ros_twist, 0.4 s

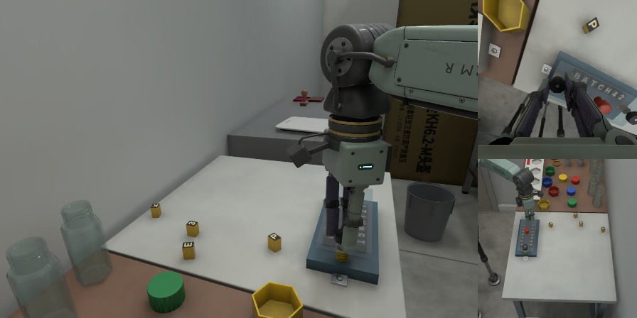R 449 212 68, 0 0 -100, 68 -73 0, 26. Base. Camera 319 585 332, 62 -70 -36, -76 -65 -5

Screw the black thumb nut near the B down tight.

twist: {linear: {x: 0.000, y: -0.001, z: -0.001}, angular: {x: 0.01, y: 0.00, z: -1.41}}
gripper: {position: 0.021}
cmd_vel: {linear: {x: 0.000, y: 0.000}, angular: {z: 0.000}}
